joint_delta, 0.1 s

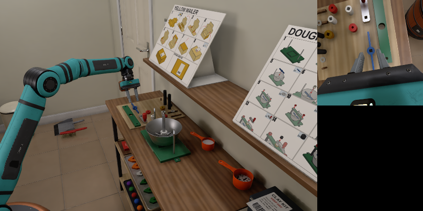R joints -40 33 68 -25 93 -58, 778 485 62, 8 -48 -87, -99 -17 0, 37. Base. Camera 557 -900 722, 23 86 -45, 96 -27 -2

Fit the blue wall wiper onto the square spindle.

R500500502500498501500 B500500500
